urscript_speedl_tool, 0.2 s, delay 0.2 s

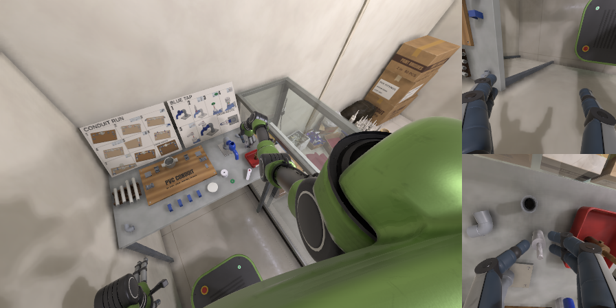R 96 839 707, 3 100 -4, 70 -6 -71, 29, tips 0 -23 145, 12 22 146, -12 23 146. L -295 789 3, -21 90 38, 43 43 -79, 126, tips 0 75 145, 12 -74 147, -12 -74 147. Camera 883, 0 80 59, 100 0 0

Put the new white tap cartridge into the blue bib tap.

speedl(in_tool([0.000, 0.000, 0.000, 0.00, 0.00, 0.00]), a=5) # right
rq_move(222) # right
set_thumb([0.000, 0.012, 0.000]) # right
set_index([0.000, -0.014, 0.000]) # right
set_middle([0.000, -0.011, 0.000]) # right
speedl(in_tool([0.000, 0.000, 0.000, 0.00, 0.00, 0.00]), a=5) # left
rq_move(0) # left
set_thumb([0.000, 0.000, 0.000]) # left
set_index([0.000, 0.000, 0.000]) # left
set_middle([0.000, 0.000, 0.000]) # left
